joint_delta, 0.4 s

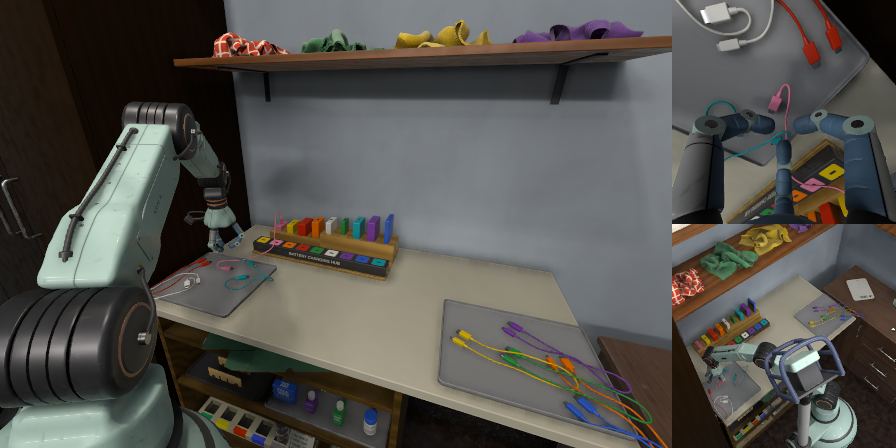R joints -30 50 69 -3 57 24, 541 318 77, 1 0 -100, 99 13 1, 24, tips 0 -20 133, 17 10 133, -17 10 132. Torso joints 309. Base. Camera -144 -360 551, 85 35 -40, 38 -93 0

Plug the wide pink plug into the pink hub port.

R497504503503501498499t500500500i500500500m500500500 B500500500
